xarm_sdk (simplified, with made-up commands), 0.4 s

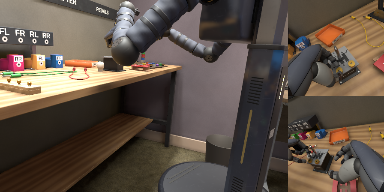R 563 41 893, -33 75 -57, 91 41 0, 17, tips 15 25 125, 15 69 125, 6 44 74, -10 40 66, -21 39 60. L 523 208 858, 10 -33 -94, -96 -28 0, 6, tips 16 -31 123, 16 -61 124, 6 -43 72, -10 -40 65, -21 -39 58. Base. Camera -369 846 882, 71 -67 -22, -67 -74 7
right.set_servo_cartesian([562.6, 40.7, 893.2, 179.6, -54.9, 114.3])
right.set_gripper_position(149)
right.move_thumb(14.7, 24.5, 124.6)
right.move_index(15.4, 68.8, 125.1)
right.move_middle(6.1, 43.8, 74.4)
right.move_ring(-9.8, 40.1, 66.0)
right.move_little(-21.3, 39.0, 59.5)
left.set_servo_cartesian([523.1, 207.9, 858.3, -179.9, -20.1, -73.6])
left.set_gripper_position(54)
left.move_thumb(15.6, -31.1, 122.7)
left.move_index(16.1, -61.1, 123.6)
left.move_middle(6.2, -43.3, 72.4)
left.move_ring(-9.6, -40.5, 64.7)
left.move_little(-21.0, -39.4, 58.3)
base.move(0.0, 0.0, 0.0)

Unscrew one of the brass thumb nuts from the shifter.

right.set_gripper_position(147)
right.move_index(14.5, 69.2, 125.6)
right.move_middle(6.0, 43.7, 74.4)
right.move_ring(-9.9, 40.2, 65.7)
right.move_little(-21.5, 39.0, 59.8)
left.set_servo_cartesian([523.5, 208.2, 843.3, -179.9, -20.1, -73.6])
left.set_gripper_position(123)
left.move_thumb(14.6, -26.1, 124.7)
left.move_index(15.1, -67.1, 125.6)
left.move_middle(6.2, -43.3, 74.4)
left.move_ring(-9.6, -40.5, 65.7)
left.move_little(-21.0, -39.4, 59.3)
